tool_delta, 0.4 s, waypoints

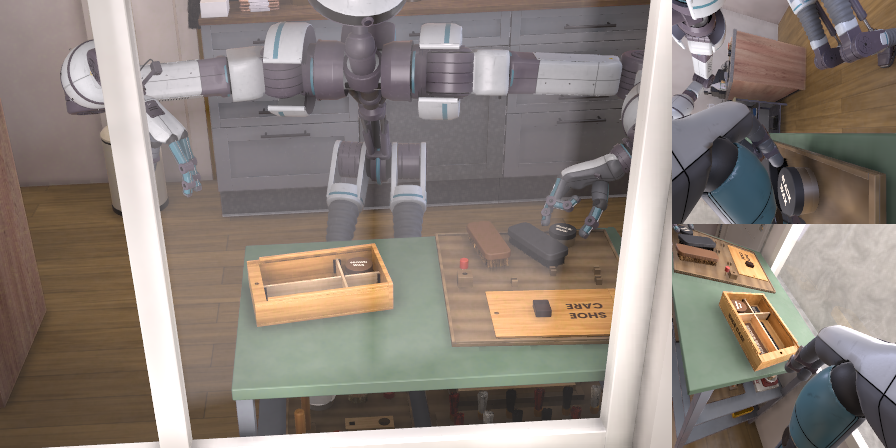R -367 795 1731, 0 100 0, 72 0 -69, 119, tips 21 -14 152, 30 130 154, 6 130 155. L 455 953 1758, -43 73 -53, 78 0 -63, 44, tips 21 -14 153, 21 -102 155, 8 -55 92. Camera 1002, -2 47 88, 100 4 0

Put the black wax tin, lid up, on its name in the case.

R500500500t500500500i500500500m500500500 L502500501500500500492t500493500i500505500m500500500
